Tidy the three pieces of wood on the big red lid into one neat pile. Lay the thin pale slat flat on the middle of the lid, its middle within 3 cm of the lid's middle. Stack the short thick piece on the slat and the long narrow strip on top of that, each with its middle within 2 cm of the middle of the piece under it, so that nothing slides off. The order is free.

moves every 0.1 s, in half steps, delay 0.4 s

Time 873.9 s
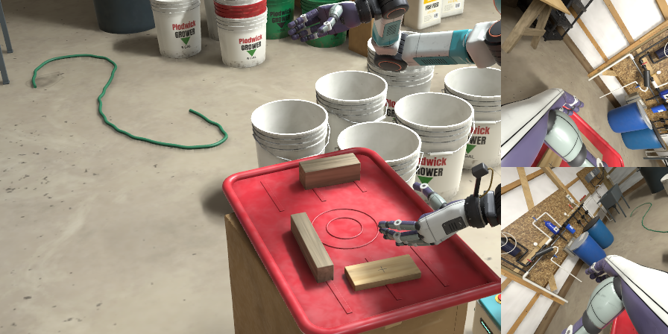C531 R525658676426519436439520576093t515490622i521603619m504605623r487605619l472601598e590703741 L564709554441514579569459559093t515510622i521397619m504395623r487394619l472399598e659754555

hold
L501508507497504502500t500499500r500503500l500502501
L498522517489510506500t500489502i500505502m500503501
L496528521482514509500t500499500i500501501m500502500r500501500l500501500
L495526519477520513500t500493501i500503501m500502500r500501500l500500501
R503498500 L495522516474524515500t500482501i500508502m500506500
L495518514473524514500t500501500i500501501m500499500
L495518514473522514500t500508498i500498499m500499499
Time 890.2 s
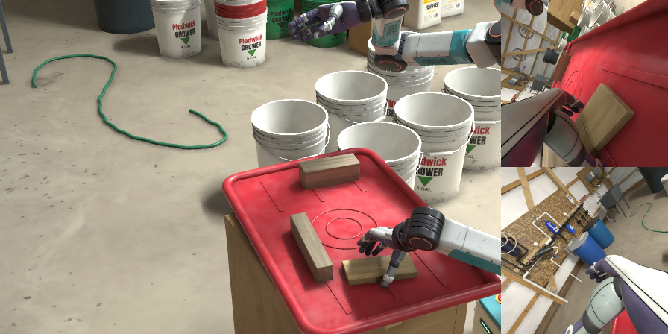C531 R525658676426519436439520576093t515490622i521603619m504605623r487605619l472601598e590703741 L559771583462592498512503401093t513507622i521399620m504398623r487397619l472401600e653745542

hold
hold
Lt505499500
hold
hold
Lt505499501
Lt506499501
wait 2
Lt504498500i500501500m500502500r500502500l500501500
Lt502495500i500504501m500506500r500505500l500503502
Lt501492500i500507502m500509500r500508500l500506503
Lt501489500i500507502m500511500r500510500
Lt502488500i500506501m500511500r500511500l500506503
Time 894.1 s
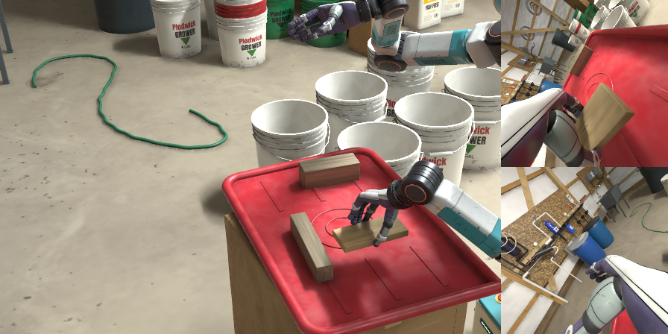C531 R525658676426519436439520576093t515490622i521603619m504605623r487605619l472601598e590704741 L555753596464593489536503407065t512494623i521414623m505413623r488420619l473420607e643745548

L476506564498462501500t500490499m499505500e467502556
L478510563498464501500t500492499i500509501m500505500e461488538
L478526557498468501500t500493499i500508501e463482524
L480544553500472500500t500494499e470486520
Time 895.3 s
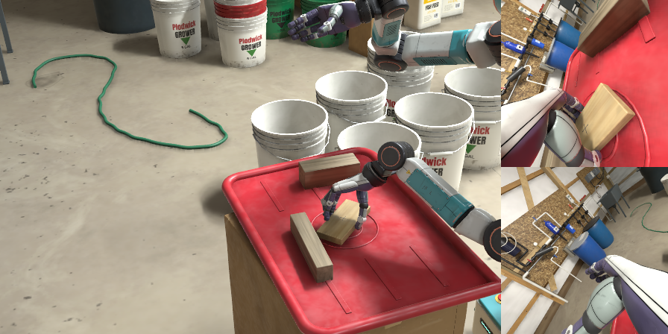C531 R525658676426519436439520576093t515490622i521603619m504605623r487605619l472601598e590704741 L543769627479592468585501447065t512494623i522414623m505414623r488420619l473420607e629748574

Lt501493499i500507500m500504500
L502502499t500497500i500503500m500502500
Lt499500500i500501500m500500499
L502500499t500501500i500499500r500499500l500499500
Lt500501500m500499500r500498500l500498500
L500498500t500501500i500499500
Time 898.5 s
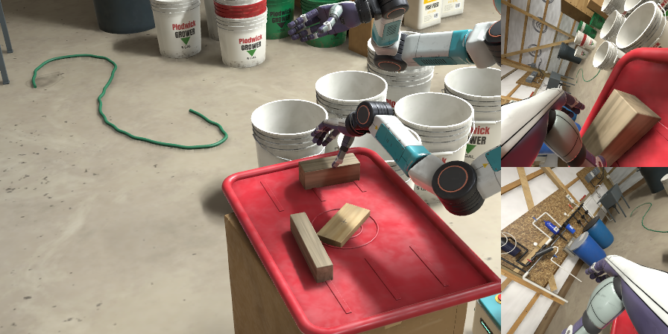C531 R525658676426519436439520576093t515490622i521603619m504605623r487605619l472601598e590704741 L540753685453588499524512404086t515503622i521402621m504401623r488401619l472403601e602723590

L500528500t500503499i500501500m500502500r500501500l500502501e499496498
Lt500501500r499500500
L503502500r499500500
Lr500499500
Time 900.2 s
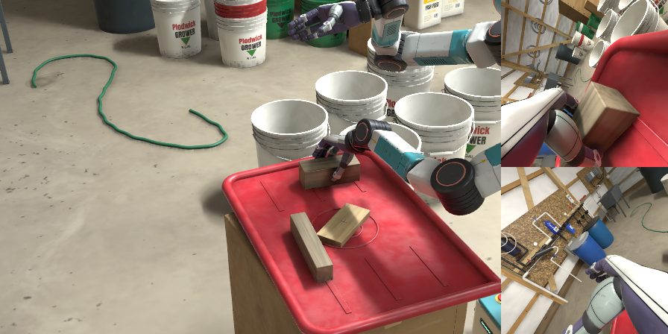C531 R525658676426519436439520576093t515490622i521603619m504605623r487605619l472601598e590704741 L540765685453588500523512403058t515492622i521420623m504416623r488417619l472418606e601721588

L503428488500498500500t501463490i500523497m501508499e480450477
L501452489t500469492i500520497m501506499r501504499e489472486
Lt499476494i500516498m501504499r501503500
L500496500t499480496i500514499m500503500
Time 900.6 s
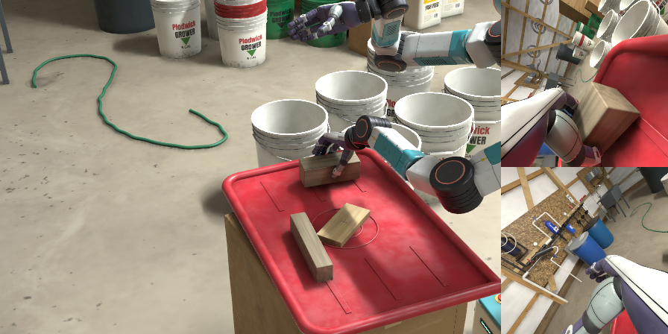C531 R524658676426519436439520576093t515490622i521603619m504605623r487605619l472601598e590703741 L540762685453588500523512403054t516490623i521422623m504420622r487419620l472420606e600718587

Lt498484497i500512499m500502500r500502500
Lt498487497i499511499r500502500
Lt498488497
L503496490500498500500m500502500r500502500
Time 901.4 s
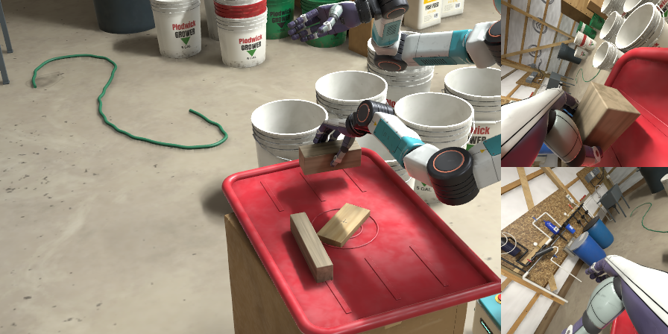C531 R525658676426519436439520576093t515490622i521603619m504605623r487605619l472601598e590704741 L540752683453588499524512404056t516491623i521420623m504419623r488418620l473425607e597711584

L508488428497466500500t499484497
L507488427497466500500t499483497
L507490427498466497500t500482497e513500465
L507492427498464497500t500481496i499516498e512498466
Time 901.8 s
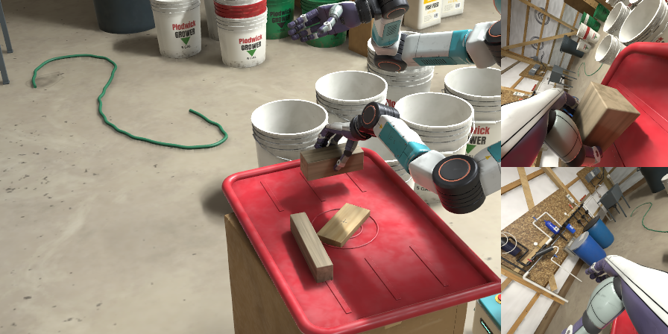C531 R525658675426519435439520576093t515490622i521603619m504605623r487605619l472601598e590704741 L540750673454589494534512407056t516490623i521420623m504419623r488418620l473425607e599713576

L507492427496464498500t500480496m500504500
L505494425496464498500
L504496424497466500500t500481496i500514499
R502498499 L505504425497468500500
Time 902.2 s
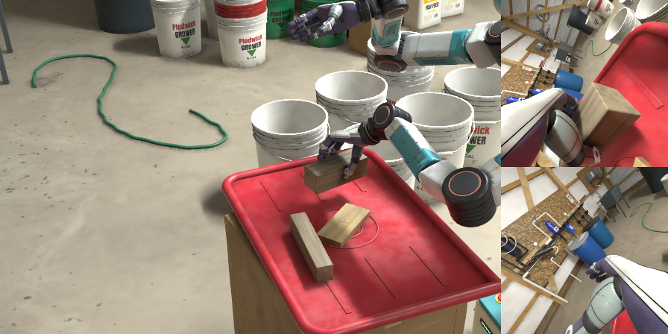C531 R524658676426519436439520576093t515490622i521603619m504605623r487605619l472601598e590703741 L542748656458589482557510418056t515491623i521421623m504419623r488418620l473425607e602715568

L507520427499474498500t500483497i500513499
L506538445499484498500e522512470
L502552473i499515498
L501550494499498498500
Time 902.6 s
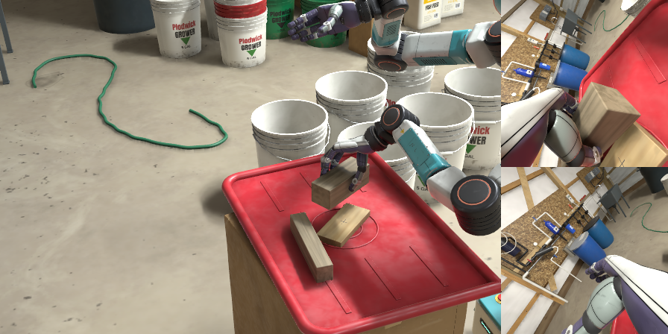C531 R525658676426519436439520576093t515490622i521603619m504605623r487605619l472601598e590704741 L543747640465589470576508436056t515491623i521421623m504419623r488418620l473425607e605716561

L501538502i499513499
L501520502t500484497m500503499
Li500512499
hold
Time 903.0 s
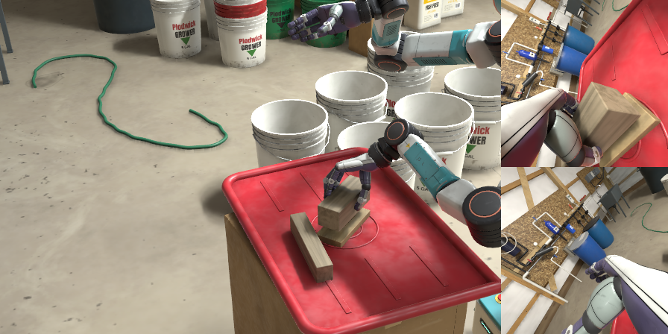C531 R525658675426519436439520576093t515490622i521603619m504605623r487605619l472601598e590704741 L543755628470589465584507446056t515491623i521421623m504419623r488418620l473425607e610719555

Lt500483497i500515499
hold
Lt500491499i500507500m500502500r500501500
Lt500499500i500500499m500499500r500499500
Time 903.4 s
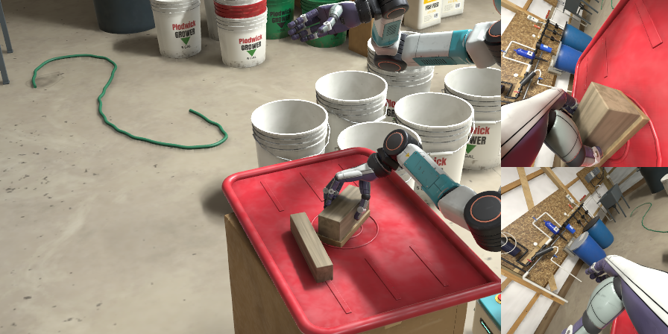C531 R525658675426519436439520576093t515490622i521603619m504605623r487605619l472601598e590704741 L543761628471589465584507447056t515491623i521421623m504419623r488418620l473425607e611722556

L500498500t500501500i500499500l500499500
L500496500m500499500r500499500
Lt500501500i500499500m500499500r500499500l500498500
R503498500 L503494500i500499500m500498500r500498500l500498500
L503486500t500504499i500495500m500495500r500495500l500495499
R500500500 L500472500t500505499i500492500m500492500r500492500l500491498
R500498500 L496450495501498502500t499506499i500488498m500490500r500490500l500488497
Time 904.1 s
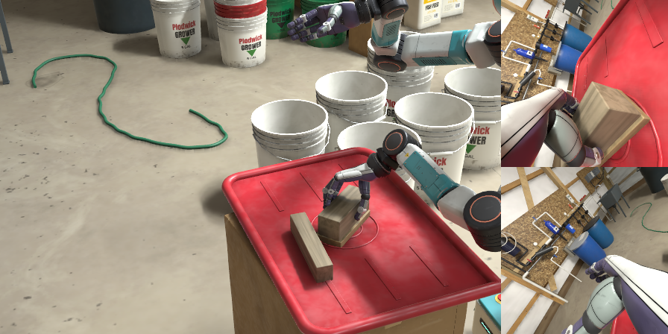C531 R524658676426519436439520576093t515490622i521603619m504605623r487605619l472601598e590704741 L543761628471589465584507447059t516493623i521419623m504418623r488417620l473424607e611721556

L494432492507496502500t499503499i500493499m500494500r500494500l500489497e489470489
L489432486516490501500r500498500l500492497
L484448477524484499500t500499500
L478466472528480501500i500501500
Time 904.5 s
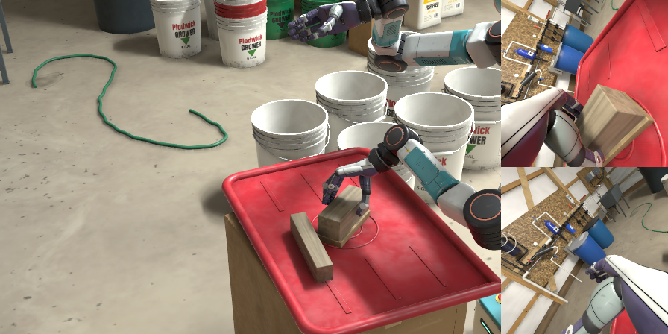C531 R525658676426519436439520576093t515490622i521603619m504605623r487605619l472601598e590704741 L544756628471589465584507447070t516497622i521412623m504411623r488410620l473416606e611720556

L473478465531480501500
L471484462532480503500
L470490458532478503500
L469494460530478502500
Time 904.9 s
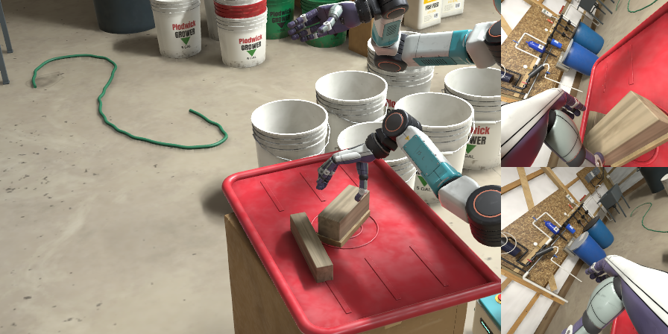C531 R524658676426519436439520576093t515490622i521603619m504605623r487605619l472601598e590704741 L540744624473593475589514456077t515499622i521406622m504407623r488406620l473407603e610716553

L469498460530480502500
L471502459532480503500
L471508459532480503500e525514486
L472514461530478502500
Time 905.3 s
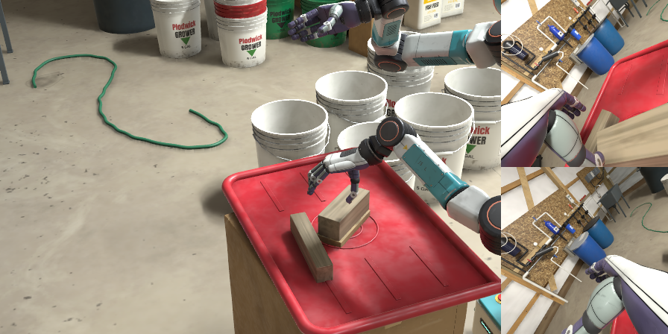C531 R525658676426519436439520576093t515490622i521603619m504605623r487605619l472601598e590704741 L534741617475597494594523476076t515498622i521407622m504407623r488406620l473406602e615719548

L472518464530478502500
L477530467532480503500
L481536472532480503500
L490542480524482502500
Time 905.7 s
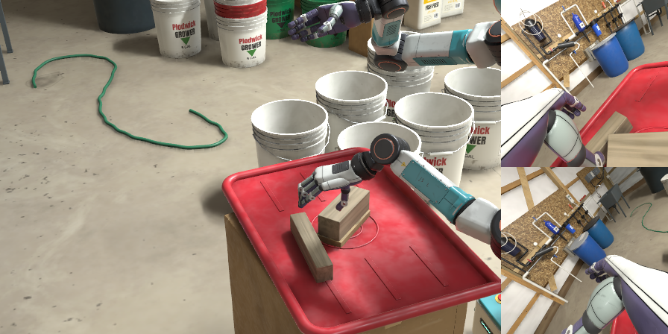C531 R525658676426519436439520576093t515490622i521603619m504605623r487605619l472601598e590704741 L527742609473596513596527496076t515498622i521407622m504407623r488406620l473406602e620722545

L494544489514488502500
L498534497508494501500
L499516498
hold
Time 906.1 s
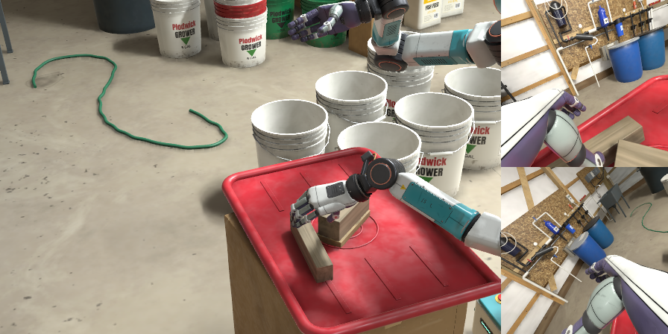C531 R525658676426519436439520576093t515490622i521603619m504605623r487605619l472601598e590704741 L522749603469590530595526517076t515498622i521407622m504407623r488406620l473406602e625728545

hold
L500514500t500498500i500508501m500502500l499501501
L500530500t500495500m500505500r500503500l500504502
L500544500m500505500
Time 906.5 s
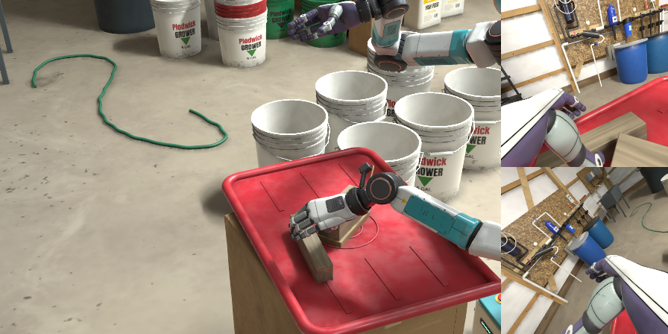C531 R525658676426519436439520576093t515490622i521603619m504605623r487605619l472601598e590704741 L521755602468589534594526523076t515498622i521407622m504407623r488406620l473406602e628733546

L500550500t500496500m500505500r500503500l500504502e508514507
L501542502t500497500m500504500r500504500l500504501
L502530499l500503501
L503514500t500497500r500504500
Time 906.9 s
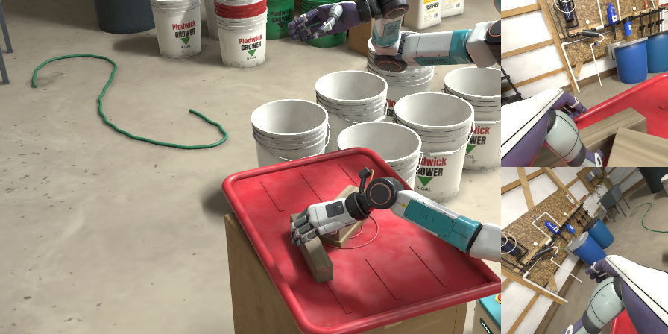C531 R525658676426519436439520576093t515490622i521603619m504605623r487605619l472601598e590704741 L521759602468589533594526523068t515495622i521414623m504410623r488408620l472409603e629734547

L500504500t500495500i500504500m500502500
Lt500501500i499500500m500501500r500500499l500499500
Lt499500500i500499500r500501500l500501500
Lt500501500i500502500m500501500
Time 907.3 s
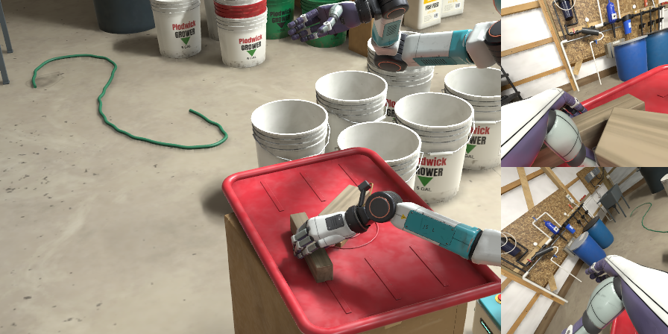C531 R525658676426519436439520576093t515490622i521603619m504605623r487605619l472601598e590704741 L521768602468589533594526523062t515491622i521415623m504414623r488412620l472413605e630737549

Lt500496500i500507500m500505500r500505500l500504501
Lt500493500i500510500m500508500r500508500l500506502
Lt500490500i500511500m500511500r500510500
Lt500491500i500505500m500511500r500511500l500497499
Lt500497500i500501500m500505500r500505500l500494498
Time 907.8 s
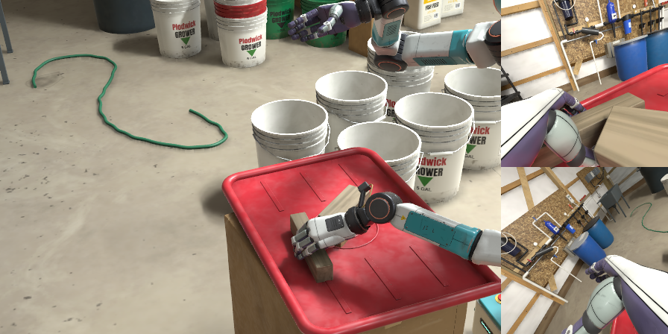C531 R525658676426519436439520576093t515490622i521603619m504605623r487605619l472601598e590704741 L521768602468589533594526523059t515490622i521416623m504416623r488414620l472414605e630737549

Lt500504500i500502500r500505500l500497499
Lt501489497i500511499m500502499r500506500l500501500
Lt503472491i499520496m500507497l500501500
Lt504460483i499525493m500511496l500498500
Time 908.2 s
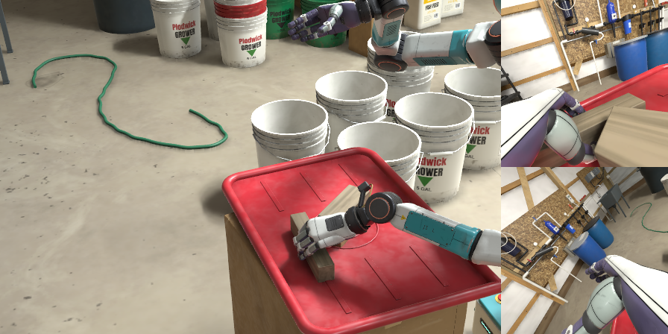C531 R525658676426519436439520576093t515490622i521603619m504605623r487605619l472601598e590704741 L521768602468589533594526523041t515483622i521426623m504427623r488425620l472418606e630737549

L500496500t504462485i499522494r500507498
L500478500t504460483i499525493m501512497r500508498
L500456500l500501500
L500426500500502500500t504461483r501506499
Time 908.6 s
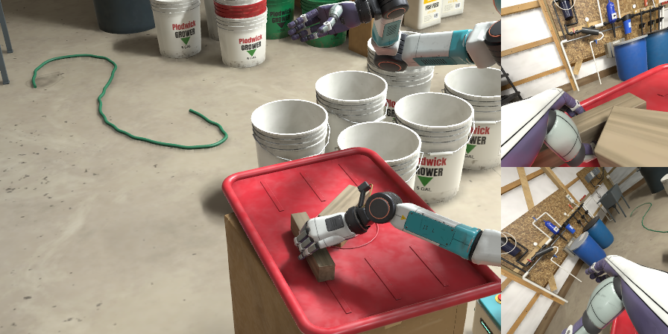C531 R525658676426519436439520576093t515490622i521603619m504605623r487605619l472601598e590704741 L521768602468589533594526523036t515481622i521430623m504430622r488431620l472416606e630737549

L503412500500504500500t503465487i501521495m500509498r501504499
L503436500t502471490i501517496m500507498l500497499
L501478502500502500500t501476493i501514497m500505499r500503499l500496499e494486492
L500498500t500482495i500510498m500503499r500502499l500495499
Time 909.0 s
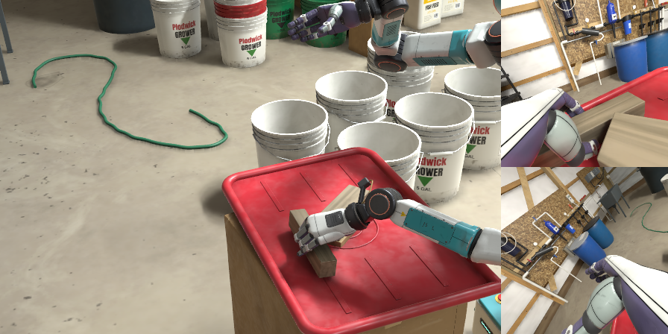C531 R524658676426519436439520576093t515490622i521603619m504605623r487605619l472601598e590704741 L521763602468589533594526523034t515481622i520431623m504432622r487434619l472414605e630736548

Lt500486497i500507499m500502500r500501500
Lt500488497i500506499r500501500l500499500
Lt501484497i500507499m500502499
L500486500500502500500t502477494i499512498m500505498r500503499l500501500
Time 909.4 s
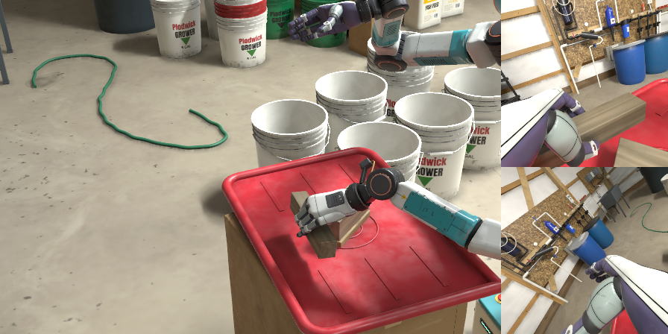C531 R525658676426519436439520576093t515490622i521603619m504605623r487605619l472601598e590704741 L521752602468589534594526521035t515482622i521431623m504432622r488434619l472412605e627731545

L501464502500508500500t503470491i499515497m500507498r500504499
L502442503500516497500t503469490i499516496m500508498r500505499
L506432505499528496500t503467489i500518495m500509497r500504499l500497499
L511428514501536494500t503470490i500517496l500496499
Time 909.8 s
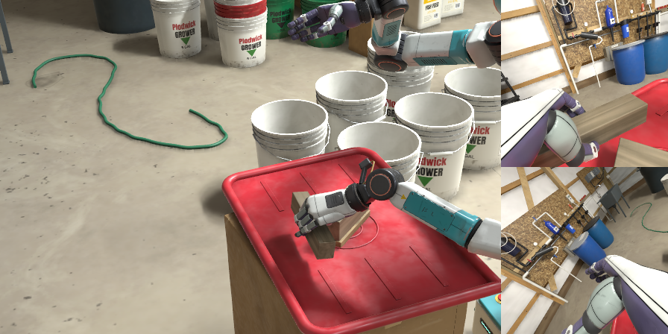C531 R525658676426519436439520576093t515490622i521603619m504605623r487605619l472601598e590704741 L521752602468589534594526521036t515483622i521431623m504432623r488432620l472410604e627731545

L517432522499536493500t502471492i500516497m501508498l500496499
L526442533499536493500t502472492i499515497m501507498
L535456542499538493500t502475493i499514497r500502499l500501500
L541472549501538494500t501479495i499510498m500505499l500501500
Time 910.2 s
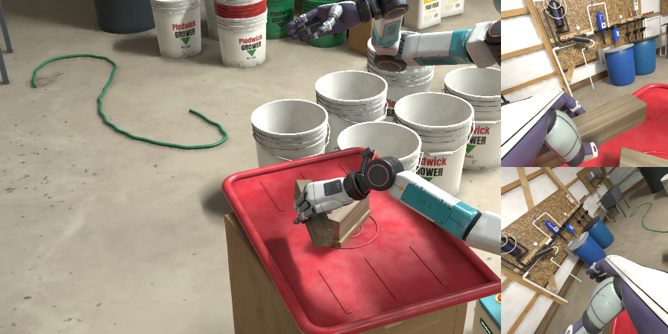C531 R525658676426519436439520576093t515490622i521603619m504605623r487605619l472601598e590704741 L522741603474589537597524509035t515482622i521432623m504433623r487433619l472410604e624724541

L543486555501538494500t501484497i500508499m500503499r500501500l500499500
L543500555499536493500t501487497i500506499r501500500l500496498e486492508
L542510554499536493500t501488498l500496498
L538528549501534494500t501489498i499505499m500503499r500501500l500499500
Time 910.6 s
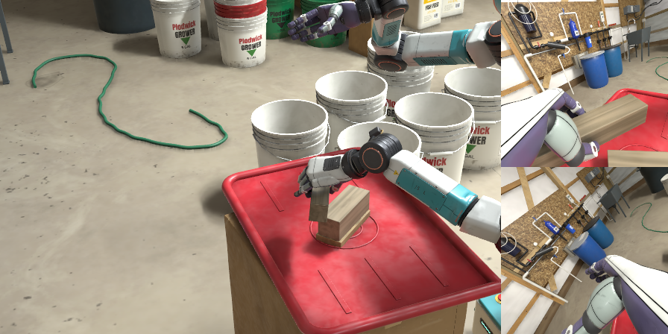C531 R525658676426519436439520576093t515490622i521603619m504605623r487605619l472601598e590704741 L528730610490590542596519482035t515483622i521432623m504433623r487434619l472406603e620715539

L532550541501532494500t502484497i499507499r500501500
L522566528501522494500t503478495i499510498m500505498
L510572513500510497500t503475494i500512498m500506498r500502499
L504560502t503476494l501501500
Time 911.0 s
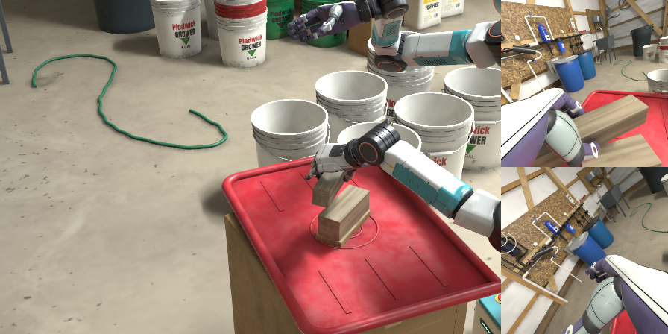C531 R525658676426519436439520576093t515490622i521603619m504605623r487605619l472601598e590704741 L538729622506590542588515456036t514483622i522432623m504433623r488433619l472404601e617714541

L502542499t502479495i500511498
L500522500t502480495r500501500l500499500
Lt502482496i499510498m500505499l500496498
Li499509498
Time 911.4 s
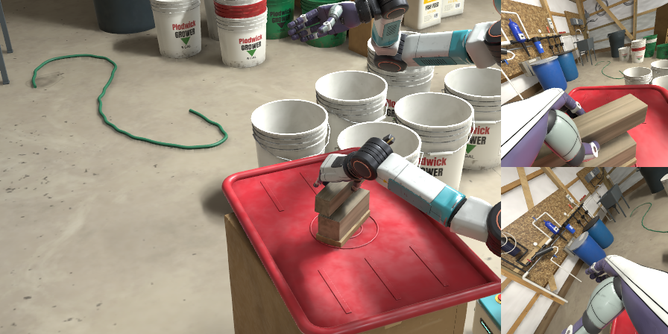C531 R524658676426519436439520576093t515490622i521603619m504605623r487605619l472601598e590704741 L543743628516590541580512442035t515483622i521432623m504433623r488433619l471404602e618720545

Li499510498l500499500
Lt501481496
L502504499t500491498i500505499m500503499r500501500
L502502499t500501500i501500500m500501500r500501500
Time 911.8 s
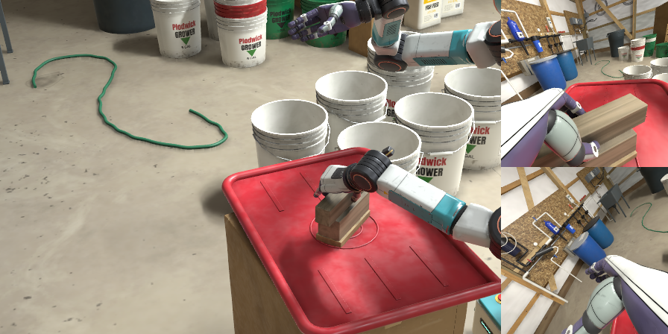C531 R525658676426519436439520576093t515490622i521603619m504605623r487605619l472601598e590704741 L543748628516590541580512442035t515483622i521432623m504433623r488433619l472403601e619722546

Li500499500m500499500r500499500l500499499
L500498500t500501500
Li500499500m500499500r500498500l500498499
Lt500501500i500499500m500499500r500498500
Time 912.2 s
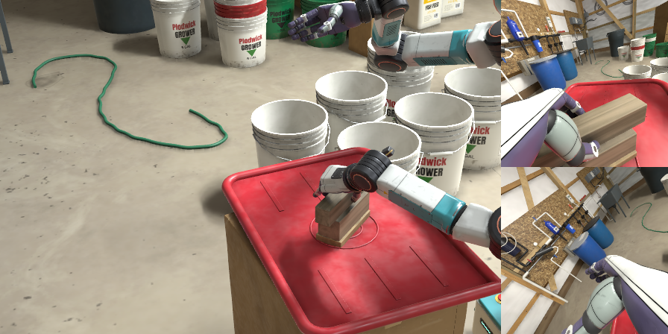C531 R525658676426519436439520576093t515490622i521603619m504605623r487605619l472601598e590704741 L543749628516590541580512441036t515483622i521431623m504433623r488433619l472402601e619722546

L503486500t500505500i500495500m500495500r500495500l500497498
L502470499t500507500i500490500m500489500r500489500
L504448495t500508500i500487500m500486500r500487500
L510426490500498500500t500509499i500488499m500487499r500486500
L526420475500494500500t500509500i500489499m501488499r500488500e509464463
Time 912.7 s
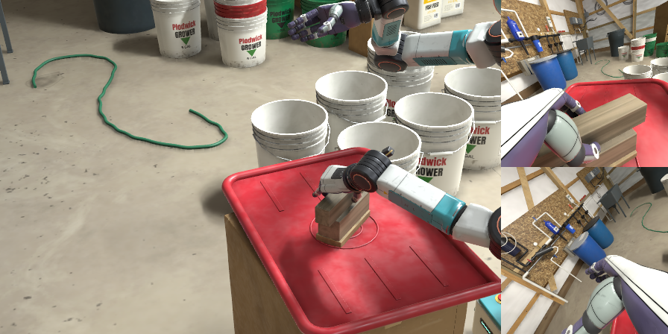C531 R525658676426519436439520576093t515490622i521603619m504605623r487605619l472601598e590704741 L543749628516590541580512442040t515485622i521429623m503431623r488431620l472401600e619722546

L546432452500492500500t500509500i500491499m501490500r500489500e534468443
R502498499 L563452434500490500500t500504500m500494500e557478433
L569468426500490500500e573484431
L568480427502490499500t500498500
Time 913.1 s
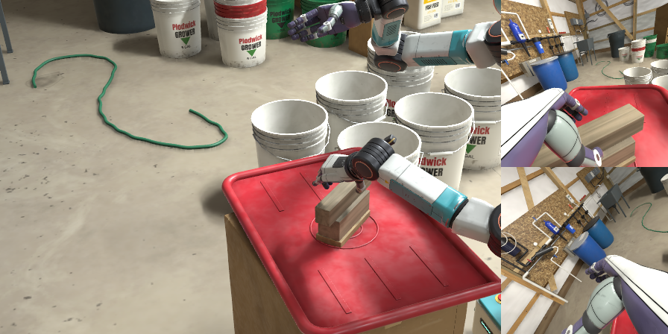C531 R525658676426519436439520576093t515490622i521603619m504605623r487605619l472601598e590704741 L544738627515590541581512442062t515494622i521416623m503417623r488417620l472398598e618718544

L565486430502490499500
L558490440t500497500
L543496454499498498500
L525500473
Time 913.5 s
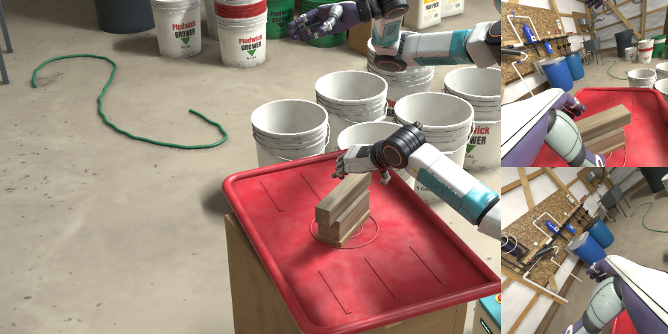C531 R525658675426519435439520576093t515490622i521603619m504605623r487605619l472601598e590704741 L556727614512590541585513449078t515501622i521407622m504407623r488406620l472398598e629713530

L511498489
R502498499
hold
hold
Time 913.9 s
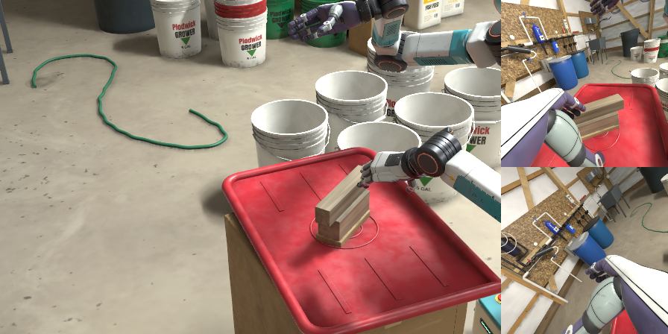C531 R525658676426519436439520576093t515490622i521603619m504605623r487605619l472601598e590704741 L567725601510590542587513453076t515498622i521407622m504407623r488406620l472398598e644710519

L500500500
hold
hold
hold
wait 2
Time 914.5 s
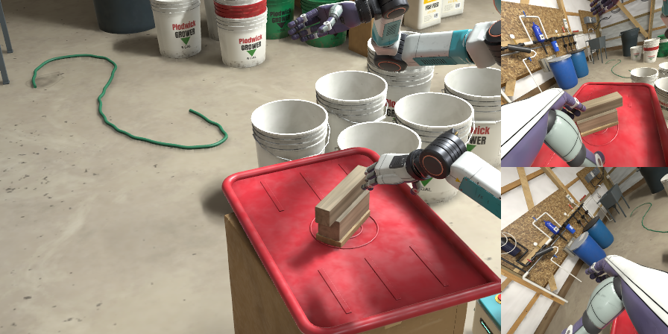C531 R525658676426519436439520576093t515490622i521603619m504605623r487605619l472601598e590704741 L569725599510590542587512453076t515498622i521407622m504407623r488406620l472398598e646709518

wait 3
Ll500501500
Ll500501501
Ll500502501
Ll500502501
R503498500 Ll500502501
Ll500502501
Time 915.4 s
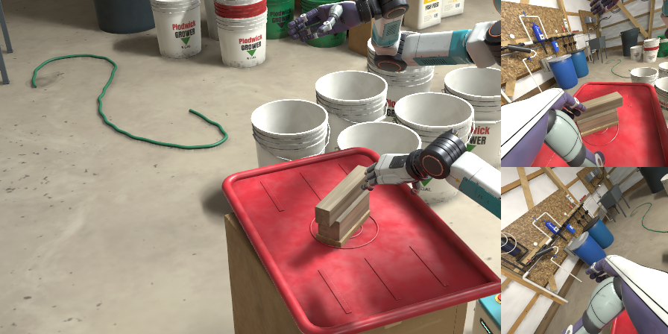C531 R525658676426519436439520576093t515490622i521603619m504605623r487605619l472601598e590704741 L569725599510590542587512453076t515498622i521407622m504407623r488406620l472399598e646709518

R500500500
R499500498 Ll500502501
hold
Ll500502501
Ll500502501
Ll500502501
Ll500502501
hold
Ll501502501
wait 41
R502498503
hold
hold
hold
hold
hold
hold
hold
hold
hold
hold
hold
hold
hold
R503498500 L503498500
hold
hold
hold
hold
hold
hold
hold
hold
hold
hold
hold
hold
hold
hold
hold
hold
hold
hold
hold
hold
hold
hold
hold
hold
hold
hold
hold
hold
hold
hold
hold
hold
hold
hold
hold
R501498502
hold
hold
hold
hold
L502498499500498500500
hold
hold
hold
hold
hold
hold
hold
hold
hold
hold
hold
hold
hold
hold
hold
hold
R503498500 L503498500
done
